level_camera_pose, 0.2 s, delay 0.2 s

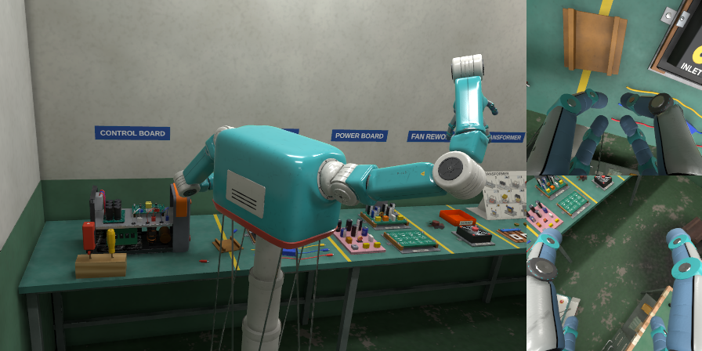R 622 218 1250, 45 74 50, 33 38 -86, 126, tips 0 -73 123, 72 0 123, 0 72 123, -72 0 123. L -26 846 1878, -1 100 0, 14 0 99, 23, tips 0 18 123, 18 0 123, 0 -19 124, -18 0 124. Base. Camera 1011, 3 32 95, 100 -8 0
R656555562545574550533538414126t500500500i500500500m500500500r500500500 L493712720499600500514500599023t500500500i500500500m500500500r500500500 B500500500

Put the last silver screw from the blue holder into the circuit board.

L515726719500600501508499600024
